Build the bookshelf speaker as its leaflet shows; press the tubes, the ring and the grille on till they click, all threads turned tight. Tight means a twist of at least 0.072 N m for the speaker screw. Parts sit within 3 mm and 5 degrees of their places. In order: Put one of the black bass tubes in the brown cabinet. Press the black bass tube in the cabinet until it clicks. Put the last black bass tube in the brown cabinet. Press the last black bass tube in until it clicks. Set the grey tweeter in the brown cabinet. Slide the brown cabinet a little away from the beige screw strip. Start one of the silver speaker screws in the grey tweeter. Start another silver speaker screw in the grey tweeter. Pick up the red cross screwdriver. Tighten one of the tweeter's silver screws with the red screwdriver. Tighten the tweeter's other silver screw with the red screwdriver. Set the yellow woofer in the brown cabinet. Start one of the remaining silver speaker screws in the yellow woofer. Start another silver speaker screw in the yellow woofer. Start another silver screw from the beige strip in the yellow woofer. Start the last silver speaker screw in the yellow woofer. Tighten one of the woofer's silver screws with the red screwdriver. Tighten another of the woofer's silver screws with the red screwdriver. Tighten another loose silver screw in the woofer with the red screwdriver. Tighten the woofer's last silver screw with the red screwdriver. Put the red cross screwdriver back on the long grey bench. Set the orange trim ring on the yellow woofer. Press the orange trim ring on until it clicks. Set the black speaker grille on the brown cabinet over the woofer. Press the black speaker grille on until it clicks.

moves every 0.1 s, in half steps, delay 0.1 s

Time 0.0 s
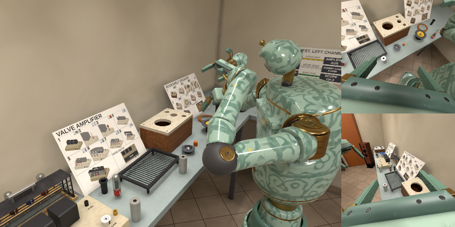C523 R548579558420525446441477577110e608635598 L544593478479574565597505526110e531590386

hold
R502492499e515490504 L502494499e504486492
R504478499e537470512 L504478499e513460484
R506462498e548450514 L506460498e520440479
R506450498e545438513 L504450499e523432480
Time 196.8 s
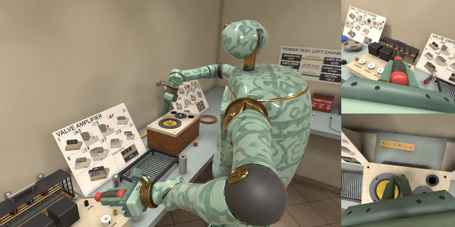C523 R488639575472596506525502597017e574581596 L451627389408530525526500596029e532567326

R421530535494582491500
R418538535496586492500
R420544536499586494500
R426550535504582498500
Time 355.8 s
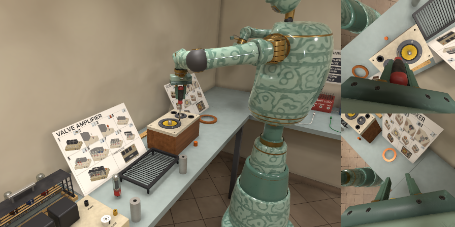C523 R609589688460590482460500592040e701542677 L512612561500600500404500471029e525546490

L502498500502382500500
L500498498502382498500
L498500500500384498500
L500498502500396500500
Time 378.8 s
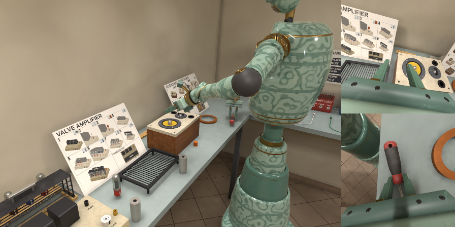C523 R608679640491594468404500527026e673586668 L497615527432557545555501583048e560554441

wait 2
R500502500
R500506502
R500508502
R500510502
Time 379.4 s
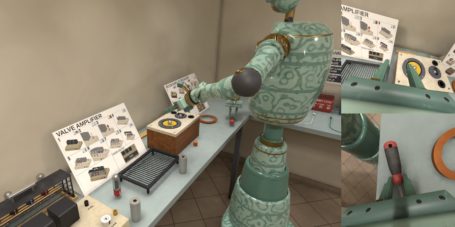C523 R608680640491594468404500527026e672587668 L497615527432557545555500583048e560554441

R500510500
R500510500
R502508500
R502508500
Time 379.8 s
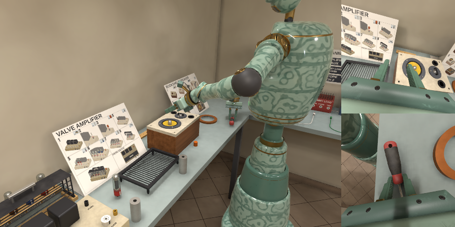C523 R608682641491594468404500527026e672588667 L497615527432557545555500583048e560554441

R500508500
hold
R500500500
hold
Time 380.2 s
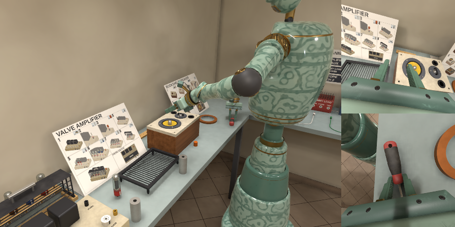C523 R608683641491594468404500527026e671588666 L497615527432557545555500583048e560554441

hold
hold
hold
hold
R500500500500500498510
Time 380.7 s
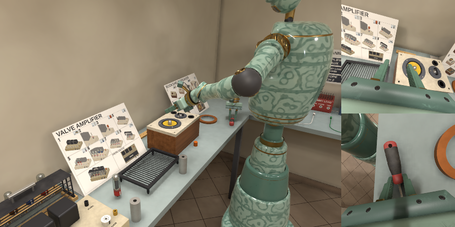C523 R608683641491594468404500527026e671588666 L497615527432557545555500583048e560554441

R500500500500500498509
R500498500500500500500
hold
R500500500
hold
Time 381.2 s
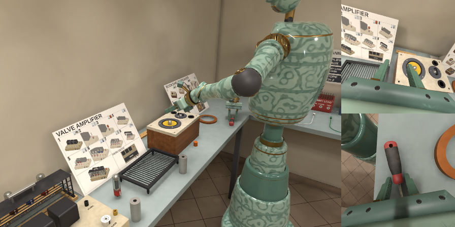C523 R608683641492594468404501527035e671588666 L497615527432557545555500583048e560554441

hold
R502472500
R502442500
R501418508
R503404520
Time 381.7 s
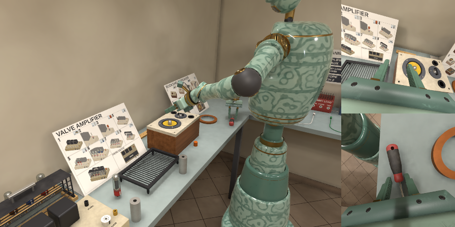C523 R608677641492594468404501527035e673585669 L497615527432557545555500583048e560554441

R504404542
R506412562500500500503
R507418572
R505420574
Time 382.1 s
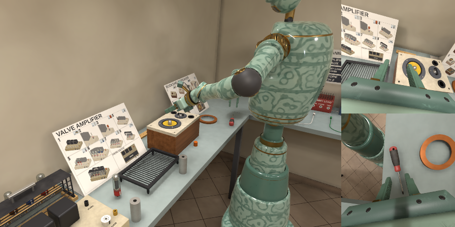C523 R609657649491595469404500527038e679573675 L497615527432557545555500583048e560554441

R505420574498498500500
R508420576
R508420576
R507422574500500500503
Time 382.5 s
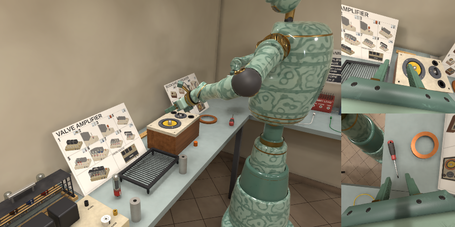C523 R610640666491594468404500527038e683562679 L497615527432557545555500583048e560554441

R505424572
R504428568
R505442556
R504458540
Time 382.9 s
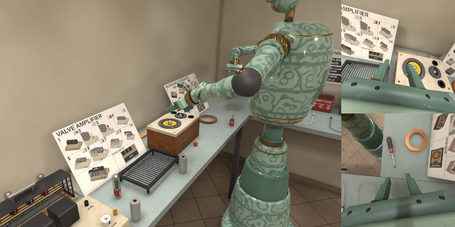C523 R612623682491594468404500527041e685555681 L497615527432557545555500583048e560554441

R503478520
hold
hold
hold
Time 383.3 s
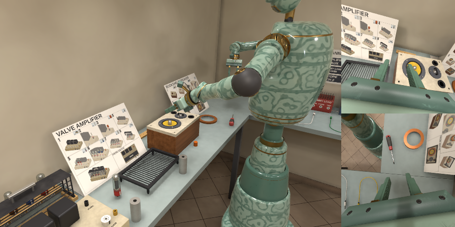C523 R612618687492594468404501527041e685553681 L497615527432557545555500583048e560554441

hold
R500500500 L500500500
R500510500e498512500 L500510500e490494504
R500526500e498528500 L500526500e481498507
R500542500e498540502 L500542500e483516507
R500550500e498546502 L500552502e487530506
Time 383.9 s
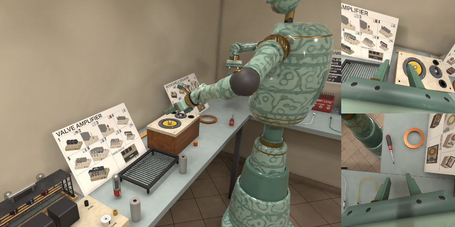C523 R612621687492594468404501527041e684555681 L497618527432557545555501583048e558554442

R500542500e498542502 L500544502e487526506
R500536500500500500500e500538502 L500534500e487520506
R502536500e500540502 L502536498e487520506
R502534500e502538502 L502534500e485516506
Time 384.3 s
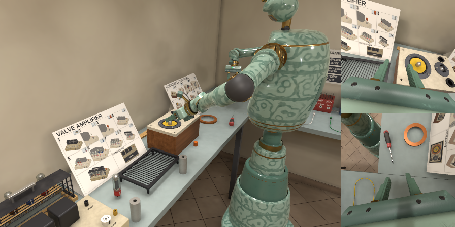C523 R612630687492594468404501527041e684565682 L497628527431557545555501583048e555560443

R500522500e503532504 L500522500e481500509
hold
hold
hold
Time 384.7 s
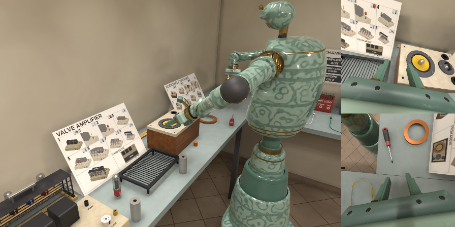C523 R612636687492594468404501527041e685571682 L496633527431557545555501583048e552561444

hold
hold
L512502526500504498500
L524504553500510498500
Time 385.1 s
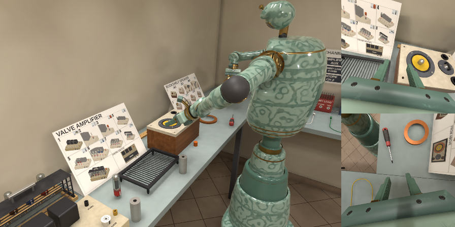C523 R612635687492594468404501527041e685571682 L497633527431557545555501583048e552561444

L534504576498514500500
L541504593498518500497
L544504604500520498500
L544506604500520498500
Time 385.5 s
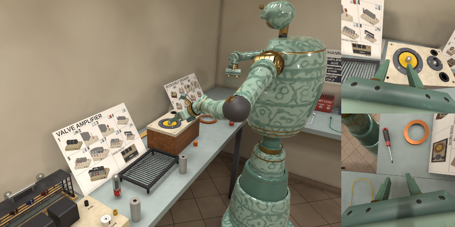C523 R612635687492594468404501527041e685571682 L504634542437559551563501578045e556582447

L546506604500522498500
L548506602498522498495
L546504600500520498500
L546506602500520500497
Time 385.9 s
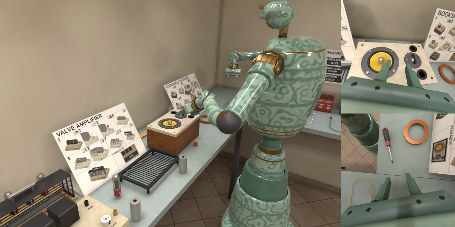C523 R612635687492594468404501527041e685571682 L514636565446560559574501567040e553600461

L546508600500520500500
L546510600502520498500e497546583
L546512598502518498500
L546516598502518500500
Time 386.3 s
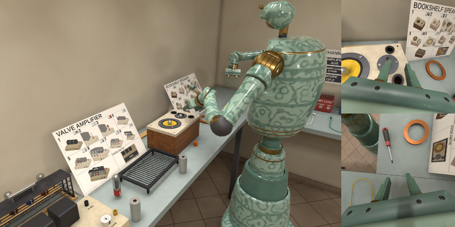C523 R612635687492594468404501527041e685571682 L524638587456561566584500555037e551612479

L546518598502520500500
L546520598502520500500
L546522598502520500500e509518584
L545526596502518500500
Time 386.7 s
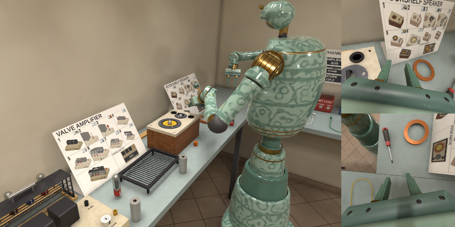C523 R612635687492594468404501527041e685571682 L534642609466560573591500542037e551618498

L542538589502516502500
L539554581502516502500
L536568575502516500500
L533576568502514500500
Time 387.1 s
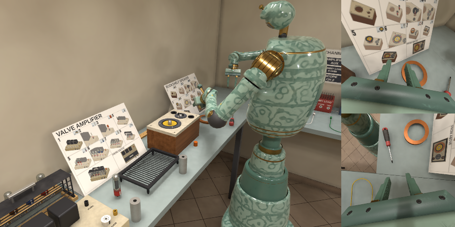C523 R612635687492594468404501527041e685571682 L543650630476559577595500530037e554620515

L527582559502512500500
L521584547502508500500
L512572526502504500500e532506538
L505556509502502500500e525508520
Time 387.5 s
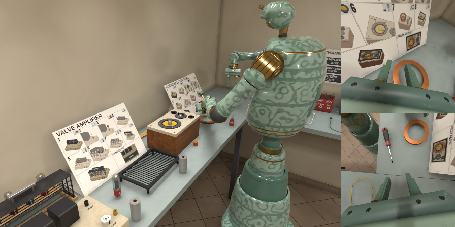C523 R612636687492594468404501527041e685571682 L549667643483558580598500521037e559620529

L500532498e511504508
Le504502501
hold
hold
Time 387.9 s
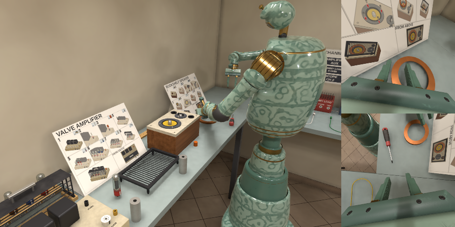C523 R612635687492594468404501527041e685571682 L550674645484557581598500520037e563621532

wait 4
L500500500
hold
hold
L499514496
L499526494
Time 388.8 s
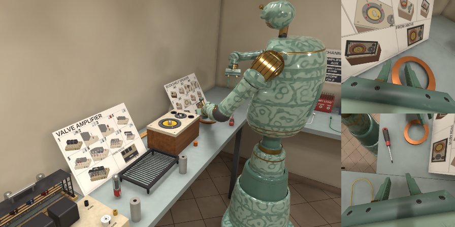C523 R612636687492594468404501527041e685571682 L550675645484557580598500520037e563621532

L499530496
L500524498
L500514498
hold
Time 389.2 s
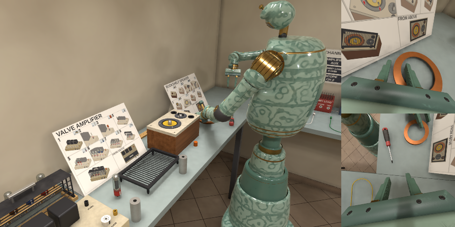C523 R612636687492594468404501527041e685571682 L550681644484557580598500520037e565621534

L500500500
L500500500498500500477
hold
hold
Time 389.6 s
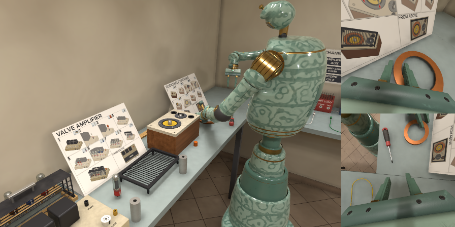C523 R612636687492594468404501527041e685571682 L550681644483558580598500520019e565621534

hold
hold
L500498500500500500494
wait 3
L502472498
L502440498
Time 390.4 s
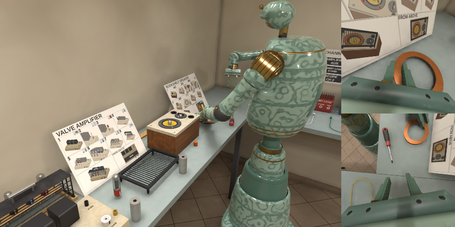C523 R612636687492594468404501527041e685571682 L550681644484558580598500520019e565621534

L500414498e472494474
L500398498e470490476
L500388500e467484483
L500388500e466480491
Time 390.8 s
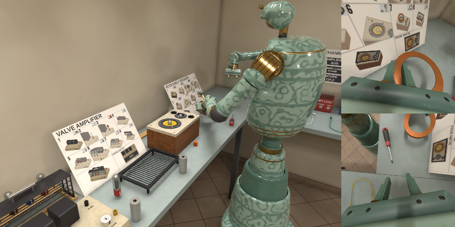C523 R612635687492594468404501527041e685571682 L550661644484558580598500520019e559620529

L500390498e469478499
L500394498e472478504
L500416500
L500440500
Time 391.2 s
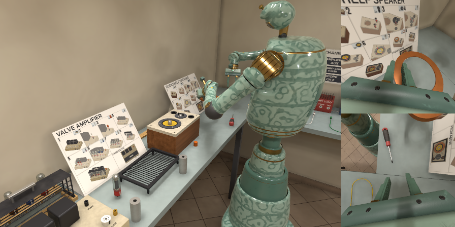C523 R612636687492594468404501527041e685571682 L550638643484558580598500520019e552615528

L500466500
hold
L500498500502500500500
hold
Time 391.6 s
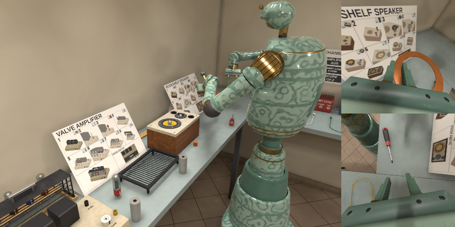C523 R612636687492594468404501527041e685571682 L550633644484558580598500520019e550613529

hold
hold
B500505500
B500513500
B500522500
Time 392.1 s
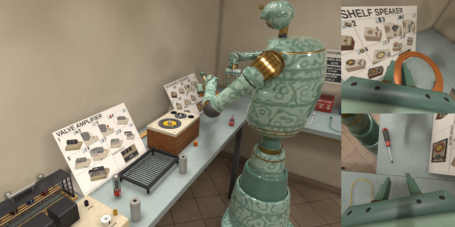C523 R612636687492594468404501527041e684571681 L549633643484558580598500520019e550613528

B499531500
B499539500
B499546500
B499552500
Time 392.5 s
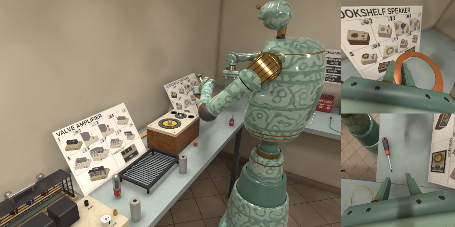C523 R604636674492594468404501527041e678571671 L541633630484557580598500520019e543613518

B499557500
B499559500
B499561500
B499562501
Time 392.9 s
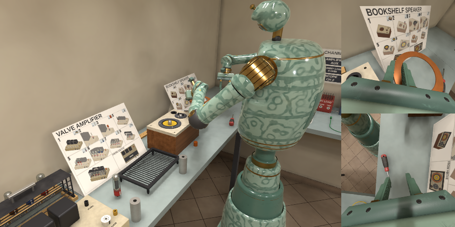C523 R590635653492594468404501527041e665571650 L528633609484557580598500520019e530613497

B499561501
B499558500
B499554500
B499549500
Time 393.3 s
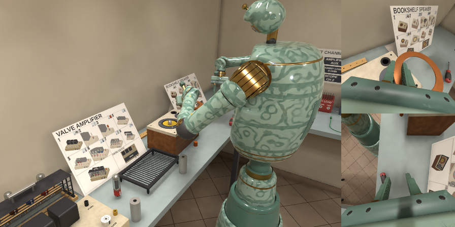C523 R576635631492594468404501527041e650571628 L514633587484557580598500520019e516613475

B499542500
B500535500
B500526500
B500518500
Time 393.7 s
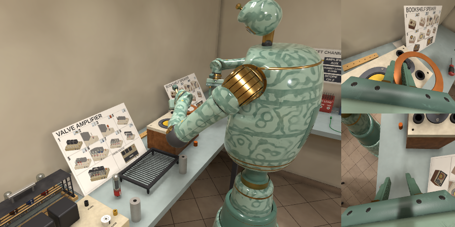C523 R567635616492594468404501527041e640571612 L504633572484557580598500520019e506613459

B500509500
hold
hold
hold
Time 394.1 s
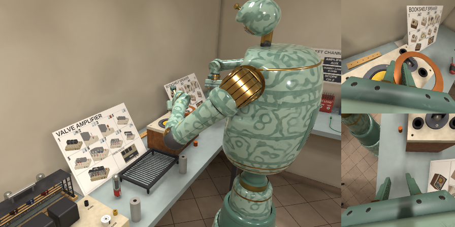C523 R565635613492594468404501527041e638571608 L503633569484557580598500520019e503613455

hold
hold
hold
hold
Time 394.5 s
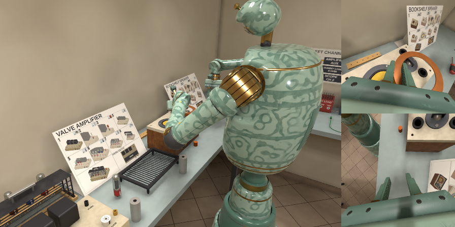C523 R565635613492594468404501527041e638571608 L503633569484557580598500520019e503613455

L481498483500492500500
L458496462500484500500
L439494443500476500500
L429498436500472500500
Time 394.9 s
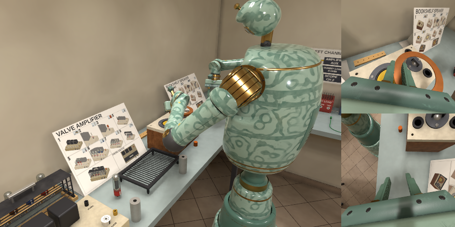C523 R565636613492594468404501527041e638571608 L497632564477558579596500528019e503613452

L437510443500474500500
L453524457500480500500e511516468
L472534476500488500500
L488538490500494502500
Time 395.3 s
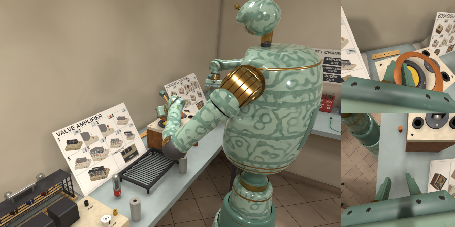C523 R565636613492594468404501527041e638571608 L484635553464558574590500544019e503616442

L497526496
L500510498500500500500
hold
hold
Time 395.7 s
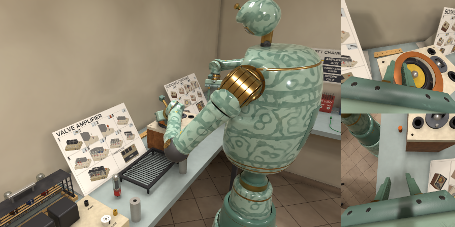C523 R565636613492594468404501527041e638571608 L484640552463557573589500545019e504617441

hold
hold
L502498500
L502496500
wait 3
L500502500
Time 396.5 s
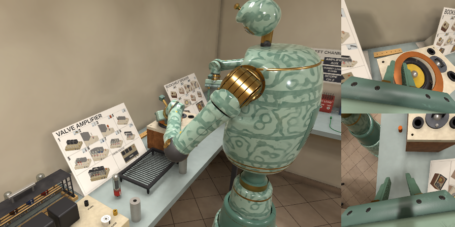C523 R565636613492594468404501527041e638571608 L484640552463557573589500545019e504617441

L500506500
L502510500
L502512500
L500510500
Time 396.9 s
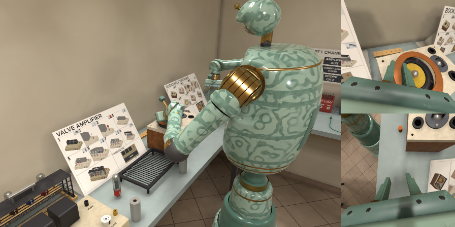C523 R565636613492594468404501527041e638571608 L484641553463557573589500545019e504618441

L500510500
L500510500
L500510500
L502510500
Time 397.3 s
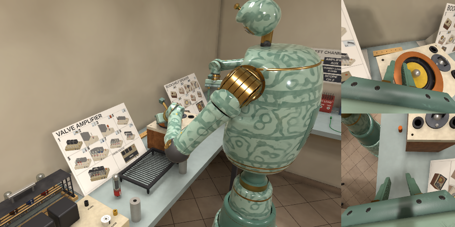C523 R565636613492594468404501527041e638571608 L484644553463557573589500545019e505618441

L502510500
L500508498
L500504498
hold
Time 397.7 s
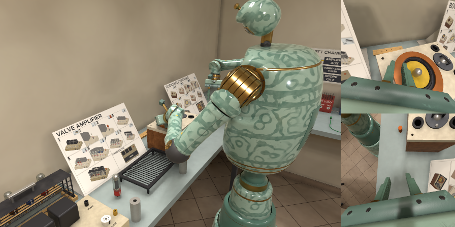C523 R565635613492594468404501527041e638571608 L484646553463557573589500545019e506618441

L502500500498500500500
hold
hold
L500500500500500500513
